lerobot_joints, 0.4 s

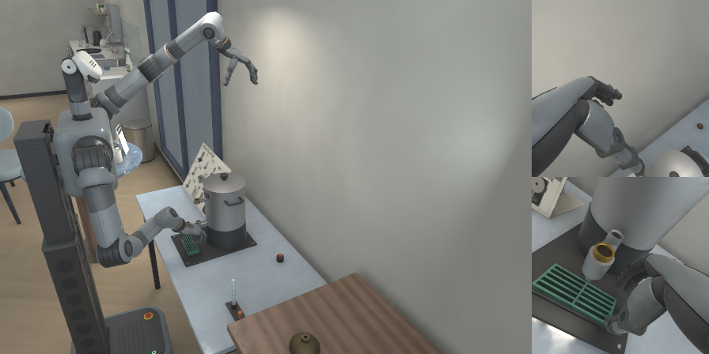R joints 2 34 -65 104 -20 -55 78, 388 -45 75, -1 10 -100, 100 8 0, 51, tips 17 13 124, 26 79 125, 6 82 125, -13 40 67. L joints 121 32 -67 40 -98 93 -146, 632 -24 779, 0 0 -100, -100 0 0, 96, tips 17 13 122, 29 -106 123, 6 -107 125, -18 -107 121. Torso joints 785. Base. Camera 174 -1391 1115, 34 82 -46, 93 -38 2
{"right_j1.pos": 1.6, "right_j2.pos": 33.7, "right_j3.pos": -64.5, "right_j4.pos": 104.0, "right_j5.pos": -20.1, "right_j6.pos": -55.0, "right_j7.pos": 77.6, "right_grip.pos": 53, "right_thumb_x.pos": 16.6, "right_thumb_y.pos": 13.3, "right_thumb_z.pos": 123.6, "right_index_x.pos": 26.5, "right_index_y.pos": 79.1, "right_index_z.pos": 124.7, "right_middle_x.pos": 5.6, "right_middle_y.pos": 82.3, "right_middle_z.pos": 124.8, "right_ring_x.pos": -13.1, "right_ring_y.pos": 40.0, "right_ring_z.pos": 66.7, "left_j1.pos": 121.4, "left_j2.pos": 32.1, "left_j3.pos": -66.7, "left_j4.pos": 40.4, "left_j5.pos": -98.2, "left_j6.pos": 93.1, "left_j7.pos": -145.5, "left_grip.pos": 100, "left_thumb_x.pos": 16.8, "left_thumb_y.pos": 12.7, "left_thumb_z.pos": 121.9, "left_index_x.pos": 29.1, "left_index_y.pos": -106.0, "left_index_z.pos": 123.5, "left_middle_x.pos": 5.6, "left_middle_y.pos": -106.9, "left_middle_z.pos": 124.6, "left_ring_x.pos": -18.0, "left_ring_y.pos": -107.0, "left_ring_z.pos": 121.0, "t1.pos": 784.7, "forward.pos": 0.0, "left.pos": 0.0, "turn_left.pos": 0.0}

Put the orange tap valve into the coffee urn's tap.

{"right_j1.pos": -6.6, "right_j2.pos": 46.3, "right_j3.pos": -57.3, "right_j4.pos": 119.3, "right_j5.pos": -18.0, "right_j6.pos": -58.0, "right_j7.pos": 81.6, "right_grip.pos": 32, "right_thumb_x.pos": 16.6, "right_thumb_y.pos": 21.4, "right_thumb_z.pos": 123.6, "right_index_x.pos": 25.8, "right_index_y.pos": 69.0, "right_index_z.pos": 124.7, "right_middle_x.pos": 5.6, "right_middle_y.pos": 69.6, "right_middle_z.pos": 124.8, "right_ring_x.pos": -13.1, "right_ring_y.pos": 40.0, "right_ring_z.pos": 66.9, "left_j1.pos": 121.4, "left_j2.pos": 32.1, "left_j3.pos": -66.7, "left_j4.pos": 40.3, "left_j5.pos": -98.2, "left_j6.pos": 93.1, "left_j7.pos": -145.6, "left_grip.pos": 100, "left_thumb_x.pos": 16.8, "left_thumb_y.pos": 12.6, "left_thumb_z.pos": 122.0, "left_index_x.pos": 29.1, "left_index_y.pos": -106.0, "left_index_z.pos": 123.5, "left_middle_x.pos": 5.6, "left_middle_y.pos": -106.9, "left_middle_z.pos": 124.6, "left_ring_x.pos": -18.0, "left_ring_y.pos": -107.0, "left_ring_z.pos": 121.0, "t1.pos": 784.3, "forward.pos": 0.2, "left.pos": 0.0, "turn_left.pos": 0.0}
